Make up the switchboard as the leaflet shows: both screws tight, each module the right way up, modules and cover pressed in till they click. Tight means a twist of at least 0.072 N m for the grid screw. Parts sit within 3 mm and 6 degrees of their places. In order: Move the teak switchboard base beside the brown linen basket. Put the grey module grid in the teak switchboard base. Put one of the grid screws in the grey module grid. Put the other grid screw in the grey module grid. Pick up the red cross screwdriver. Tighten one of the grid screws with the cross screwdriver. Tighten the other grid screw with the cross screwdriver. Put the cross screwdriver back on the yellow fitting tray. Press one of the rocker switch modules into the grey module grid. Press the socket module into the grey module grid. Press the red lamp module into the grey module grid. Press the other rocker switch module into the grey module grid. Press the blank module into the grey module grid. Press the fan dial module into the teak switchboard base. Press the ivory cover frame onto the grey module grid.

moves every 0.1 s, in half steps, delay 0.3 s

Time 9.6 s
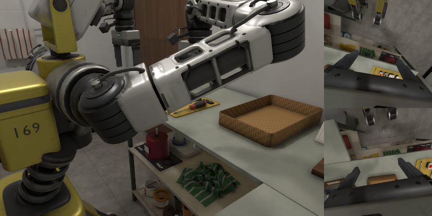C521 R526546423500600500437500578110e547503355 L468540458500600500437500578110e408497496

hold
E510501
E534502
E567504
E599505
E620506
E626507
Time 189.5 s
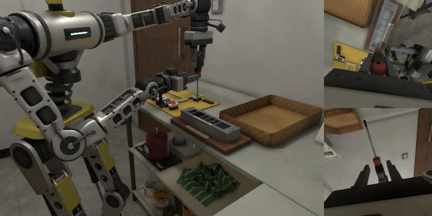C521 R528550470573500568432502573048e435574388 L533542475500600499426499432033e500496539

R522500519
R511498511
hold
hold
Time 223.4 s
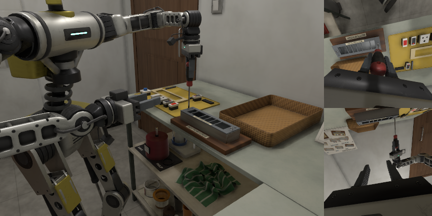C521 R492550407574501568433505574048e396542325 L527554487499600500494500600033e491501549

L500494500501404498500e497492503
L500498500500386500500
L500498500500382500500
L500500500500382500500
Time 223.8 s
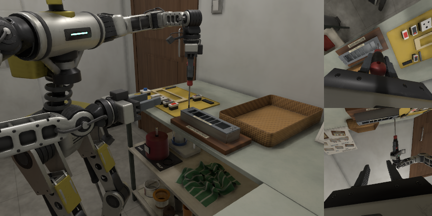C521 R492550407574501568433505574048e396542325 L527554487499600500501500600033e491501549

L500500500500382500500e501496498
L500500500500382500500
L500500500500382500500
L500500500502382501500
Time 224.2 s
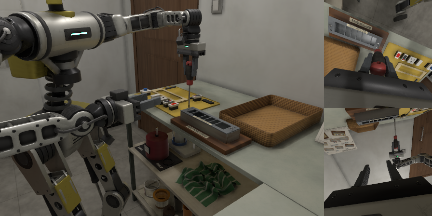C521 R492550407574501568433505574048e396542325 L527553487499600500432500574033e491500549

L500498500502382501500e501494498
L500500500500382500500
L500500500501382498500
L500500500502382501500
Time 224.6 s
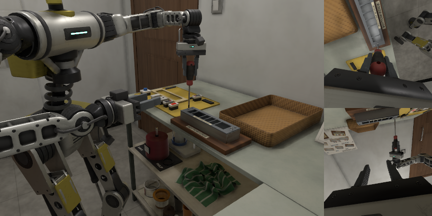C521 R492550407574501568433505574048e396542325 L527553487499600500401499484033e491500549

L500500500502382501500e500494500
L500500500500382500500
L500498500501382498500
L500500500502382501500
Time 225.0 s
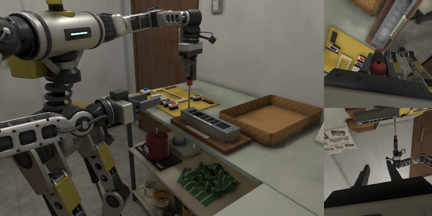C521 R492550407574501568433505574048e396542325 L527553487499600500450500413033e491500549

L500500500502384501500e500494500
L500500500500382500500
L498500499500382500500
L498502499500382500500
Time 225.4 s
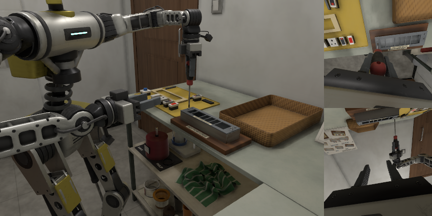C521 R492550407574501568433505574048e396542325 L527553487500600500525500403033e491499549

L500504500502390501500
L500508500502432501500
L500512500500476500500
hold
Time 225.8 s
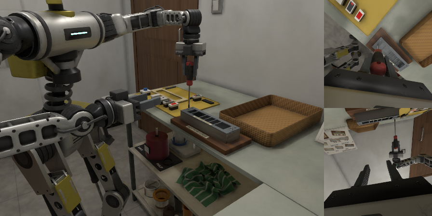C521 R492550407574501568433505574048e396542325 L527554487500600500594500467033e491499549

hold
hold
L502510501500546500500e497494503
L502510501500594500500
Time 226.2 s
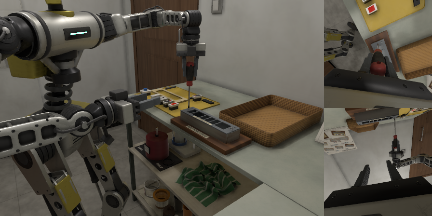C521 R492550407574501568433505574048e396542325 L527554487499600500600501497033e491499549

L500508500498612499500
L500510500498614499500
L500510500498614499500
L502510501500614500500
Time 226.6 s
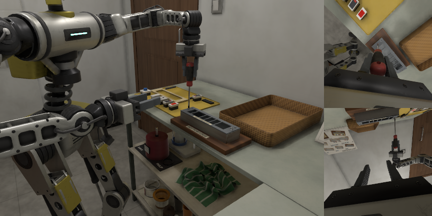C521 R492550407574501568433505574048e396542325 L527554487499600500590501456033e491498549

L502510501500614500500e500498500
L502510501498614499500e497496503
L502510501498614499500
L502510501498614499500
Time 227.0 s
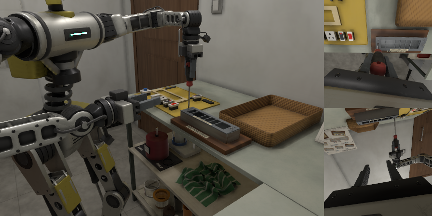C521 R492550407574501568433505574048e396542325 L527555487499600501527501404033e491500549

L502510501498614499500
L500510500498612499500
L500510500498598499500
L502510501500582500500e500500500
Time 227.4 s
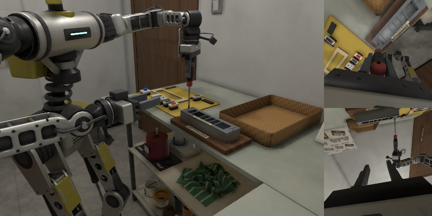C521 R492550407574501568433505574048e396542325 L527555487499600500447500415033e491499549

L502510501500574500500e500498500
L502510501498574499500e497500503
L502510501498574499500
L502510501498574499500
